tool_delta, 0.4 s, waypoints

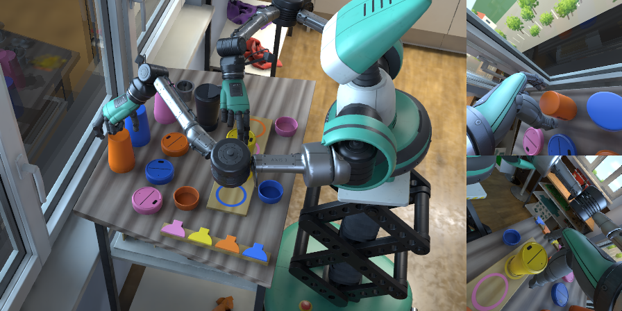R 76 1154 1201, 1 100 -10, 14 -10 -98, 96, tips 15 -9 124, 24 105 124, 6 104 125, -10 40 64, -21 39 58. L -259 1195 1216, 0 100 0, 96 0 27, 80, tips 15 1 124, 24 -95 125, 6 -94 125, -10 -40 66, -22 -39 60. Base. Camera 1333, 4 72 69, 100 -5 0

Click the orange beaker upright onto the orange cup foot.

R476473489469499565500t500500500i500497501m500498500r500500501l500500501 L501500534500500500477t500486500i500512500m500513500r500500500l500500500
